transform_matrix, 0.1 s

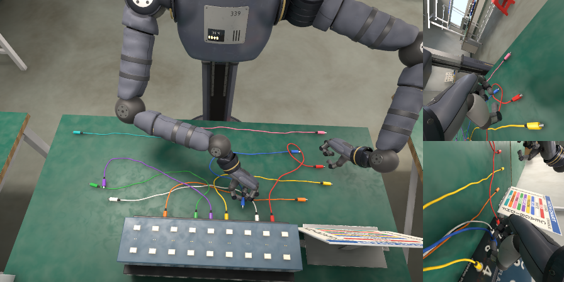R 528 79 870, 68 -9 -73, 2 100 -9, 2, tips 18 35 106, 18 58 108, 6 45 63, -11 43 56, -22 42 51. L 365 379 881, 8 -41 -91, 98 19 0, 10, tips 18 -29 106, 18 -65 108, 6 -43 74, -10 -41 65, -22 -39 59. Base. Camera 791 -37 1760, -49 1 -87, -2 100 2
right matrix: -0.734 0.025 0.679 0.528 -0.046 0.995 -0.086 0.079 -0.678 -0.095 -0.729 0.870; gripper: 0.002; thumb: 0.018 0.035 0.106; index: 0.018 0.058 0.108; middle: 0.006 0.045 0.063; ring: -0.011 0.043 0.056; little: -0.022 0.042 0.051
left matrix: -0.169 0.983 0.075 0.365 0.894 0.185 -0.407 0.379 -0.414 -0.002 -0.910 0.881; gripper: 0.010; thumb: 0.018 -0.029 0.106; index: 0.018 -0.065 0.108; middle: 0.006 -0.043 0.074; ring: -0.010 -0.041 0.065; little: -0.022 -0.039 0.059
base: 0.000 0.000 0.000

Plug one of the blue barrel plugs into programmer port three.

right matrix: -0.734 0.025 0.679 0.528 -0.044 0.995 -0.085 0.078 -0.678 -0.093 -0.729 0.870; gripper: 0.000; thumb: 0.020 0.046 0.100; index: 0.021 0.047 0.101; middle: 0.006 0.045 0.062; ring: -0.011 0.043 0.055; little: -0.022 0.042 0.050
left matrix: -0.169 0.983 0.075 0.365 0.895 0.185 -0.407 0.379 -0.414 -0.002 -0.910 0.881; index: 0.019 -0.064 0.108; little: -0.021 -0.039 0.059
